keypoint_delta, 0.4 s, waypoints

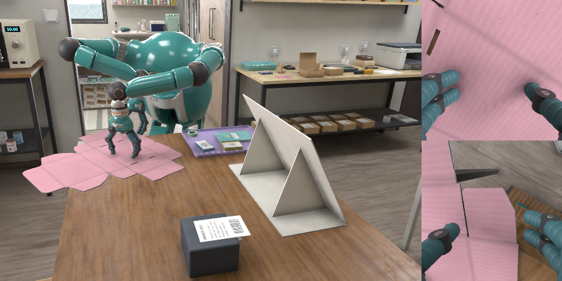R -337 524 1379, -19 96 -21, 67 29 69, 72, tips 0 -45 145, 12 43 147, -12 44 146. L -319 525 1155, 1 100 -1, -96 1 26, 73, tips 0 46 145, 12 -44 146, -12 -44 146. Base. Camera 545, 1 38 93, 100 -2 0

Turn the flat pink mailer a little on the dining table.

R475502492513502494497499498t500499500i500500500m500500500 L499503500497500501506498499t500502500i500500500m500500500 B500500500
